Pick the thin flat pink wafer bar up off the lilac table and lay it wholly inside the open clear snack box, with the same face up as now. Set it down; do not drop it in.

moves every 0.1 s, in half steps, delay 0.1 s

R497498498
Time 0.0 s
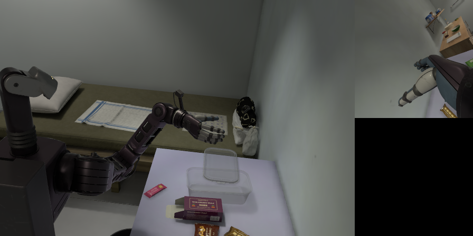C527 R541622479600505506506500400080t513490603i518589604m503590605r489590602l476588586e458676490

Rm500499500
Ri498500500m500484499r500491501l500498501
Ri496500500m500463488r500464495l502480506
Ri496500500m501453468r502446473l505455497
Ri497500500m502464463r502456456l506448473
Rm502483472l504466460
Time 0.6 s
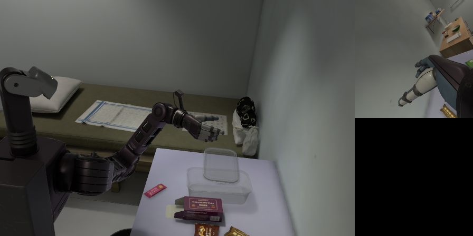C527 R541622479600505506506500400065t513490603i514589604m504546585r490543588l479555589e458676490

hold
Rm500498494l500500487
Rt500501500i500499500m500500496r500500495l500501495
R494506494501504503500t500508501i499491500e505506496
R488518485502512508500t500512496i500487494e514512490
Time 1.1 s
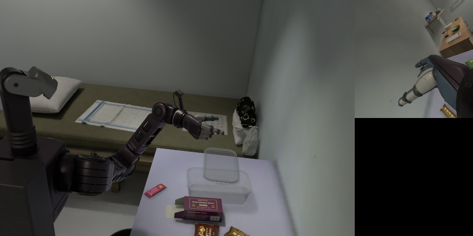C527 R541622479600505506506500400059t513490603i513588604m505536563r491533557l482533551e458676490

R482532473502522516500t500515490i500485488e511512491
R476546465502530523500t500513487i500489488e504510493
R469554460503534528500t500509496i500497500e485498504
R464556460504536529500t500515497i501487497m500500498r500501498l500500499e459478518
R458556462507538529500t500501498i500500499m499500500r500501500l501500500e437454530
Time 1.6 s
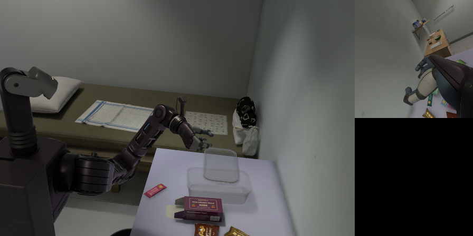C527 R536634470596523484483500401030t513510595i513570596m505537562r491533555l482533550e458678488

R453558466508538527500t500507498i501491495m500500499r500500499l501500499e427436533
R450556474511538527500t500493498i500506498m500500501r500500501l500500501e429418535
R448556477513538528500t500496498e433398535
R445556482514538526500l500500501e443372532
R443556488514536526500t500498499e456354523
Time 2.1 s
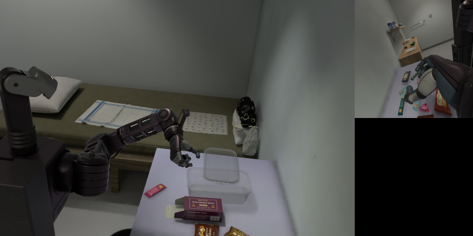C527 R523650462577547457451501413028t513511592i513568592m505537562r491534555l482533550e441660497

R440554496517538525500
R440554501519538522500e513322499
R440554508522538522500e543312483
R440554515523536520500e570328467
R440552522524536521500e589364460
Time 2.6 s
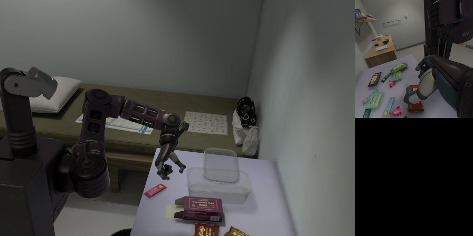C527 R508664462550567445426501433030t513510591i513569591m505537562r491534555l482533550e439619498

R440550529526536519500e588406462
R442548536528538516500e579440468
R446548538527540513500e574462472
R450548543529540514500e573472474
R455546549530538513500e561486480
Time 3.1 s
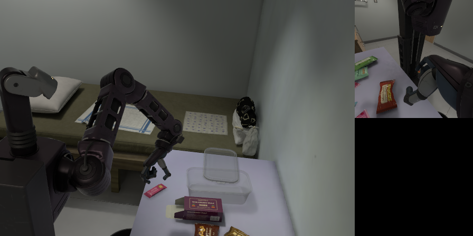C527 R493678471522584451408501461030t513510591i513569591m505537562r491534555l482533550e458596490

R462544554529538510500e547498488
R467542560529538507500e537506496
R473540562531538504500e526512501
R481540564532538502500e516516506
R487538566531538501500e512520508
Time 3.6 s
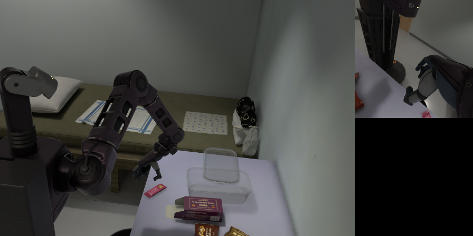C527 R484689487503595470400501492030t513510591i513569591m505537562r491534555l482533550e469595487

R495536569530540498500e511522509
R502534569531540497500e511520509
R511532567530538494500e511522509
R518530567530536491500e509522508
R525530564529538488500e509522508
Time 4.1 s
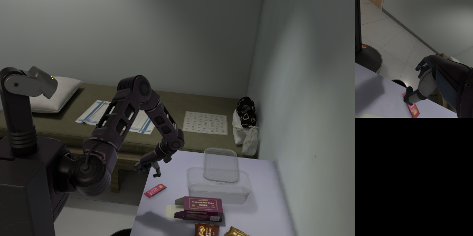C527 R484697506499600495403500526030t513510591i513569591m505537562r491534555l482533550e472600489

R533526563529538488500e509522508
R539524560528538487500e506522509
R546524557527538484500e505526511
R549524552527538482500e502528511
R541542551522534481500e494548520
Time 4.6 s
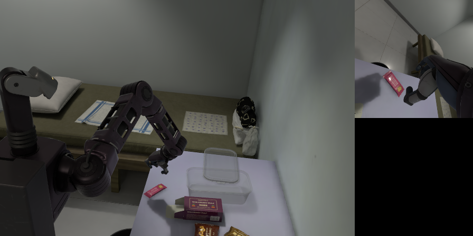C527 R493703523511598517417500556030t513510591i513569591m505537562r491534555l482533550e473606491

R524570550517526485500e481578533
R507580540511516491500e476586532
R495570526e473580526
R492546512e480556516
hold
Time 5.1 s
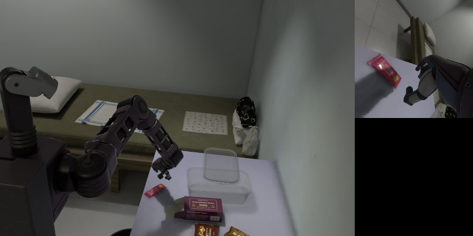C527 R497719534522594524427499569030t513510591i513569591m505537562r491534555l482533550e469622498

R499504497
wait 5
R497498498
hold
hold
R498500496
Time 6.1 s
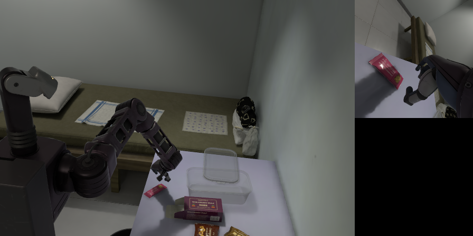C527 R497720534523594525427500569030t513510591i513569591m505537562r491534555l482533550e468625499

R487508487
R477520477
R473536475501502498500e478528507
R477546477e480546508
R486546486e489544505
